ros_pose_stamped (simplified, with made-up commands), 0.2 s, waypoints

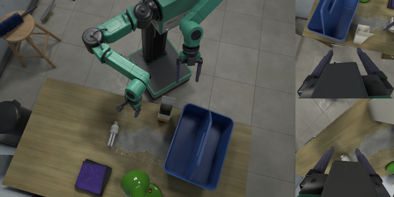R 381 -452 107, 3 -18 -98, 100 10 1, 71. L 424 -168 235, 47 -25 -85, -47 -88 0, 80. Camera 643 -511 1130, -25 15 -96, 52 86 0
right_pose: {position: {x: 0.3809, y: -0.4515, z: 0.1065}, orientation: {x: 0.670, y: 0.737, z: -0.057, w: 0.069}}
right_gripper: {position: 0.0710}
left_pose: {position: {x: 0.4238, y: -0.1675, z: 0.2351}, orientation: {x: 0.932, y: -0.231, z: 0.270, w: 0.066}}
left_gripper: {position: 0.0800}

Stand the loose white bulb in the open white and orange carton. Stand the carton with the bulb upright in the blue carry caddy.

right_pose: {position: {x: 0.3712, y: -0.4780, z: 0.0943}, orientation: {x: 0.568, y: 0.791, z: -0.131, w: 0.187}}
right_gripper: {position: 0.0680}
left_pose: {position: {x: 0.4293, y: -0.2030, z: 0.2013}, orientation: {x: 0.896, y: -0.282, z: 0.328, w: 0.101}}
